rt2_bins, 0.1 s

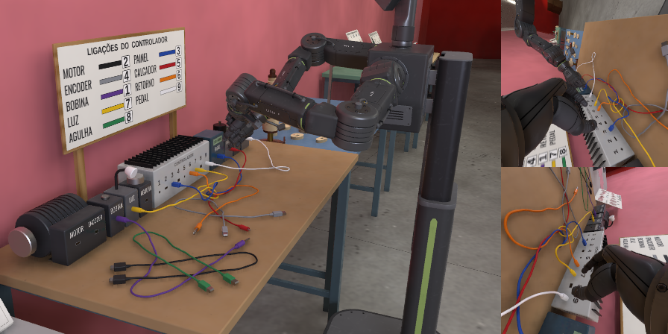R 552 94 130, 57 -11 -81, 22 97 2, 17, tips 13 19 105, 12 61 105, 5 36 62, -8 34 56, -18 33 50. L 452 364 244, 57 -4 -82, 9 100 1, 18, tips 12 -18 104, 13 -60 106, 6 -37 62, -8 -34 55, -18 -33 50. Base. Camera -118 1676 652, 34 -88 -33, -93 -37 2

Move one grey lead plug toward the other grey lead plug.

0 128 129 128 128 128 128 200 128 128 128 128 128 128 128 128 128 128 128 128 128 128 128 128 129 128 128 128 128 200 128 128 128 128 128 128 128 128 128 128 128 128 128 128 128 127 141 133
